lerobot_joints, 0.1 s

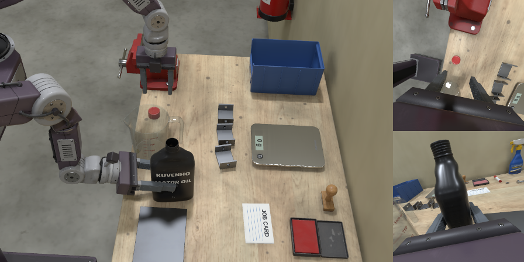R joints -41 100 83 -148 76 1, 534 51 80, 95 15 -28, 16 -99 0, 57. L joints 20 62 84 1 35 70, 473 337 143, 0 -1 -100, 100 1 0, 65. Torso joints 919. Camera 615 -766 1145, -1 68 -73, 100 5 3
{"right_j1.pos": -41.2, "right_j2.pos": 99.6, "right_j3.pos": 83.1, "right_j4.pos": -148.4, "right_j5.pos": 76.3, "right_j6.pos": 1.4, "right_grip.pos": 52, "left_j1.pos": 20.1, "left_j2.pos": 61.6, "left_j3.pos": 83.5, "left_j4.pos": 0.7, "left_j5.pos": 35.1, "left_j6.pos": 70.0, "left_grip.pos": 59, "t1.pos": 919.3}

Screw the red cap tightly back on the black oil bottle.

{"right_j1.pos": -41.2, "right_j2.pos": 99.5, "right_j3.pos": 83.1, "right_j4.pos": -148.4, "right_j5.pos": 76.3, "right_j6.pos": 1.4, "right_grip.pos": 43, "left_j1.pos": 22.6, "left_j2.pos": 65.7, "left_j3.pos": 83.3, "left_j4.pos": -0.1, "left_j5.pos": 31.0, "left_j6.pos": 85.0, "left_grip.pos": 59, "t1.pos": 919.3}
